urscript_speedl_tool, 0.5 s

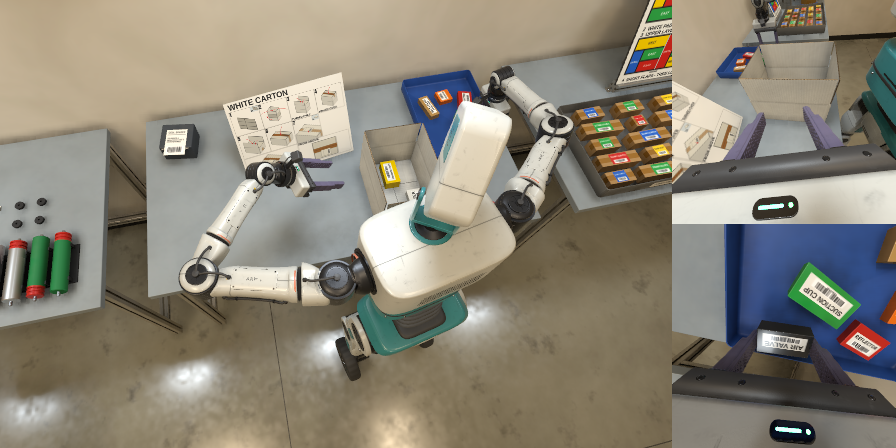R 606 1210 998, 17 98 5, -31 0 95, 89. L 3 1007 635, 73 58 36, 44 0 -90, 70. Base. Camera 1264, 1 91 42, 100 -1 0

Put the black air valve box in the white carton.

speedl(in_tool([0.125, -0.069, -0.234, 0.01, 0.14, -0.13]), a=5) # right
rq_move(96) # right
speedl(in_tool([0.000, 0.000, 0.000, 0.00, 0.00, 0.00]), a=5) # left
rq_move(115) # left
set_base([0.000, 0.000, 0.000])
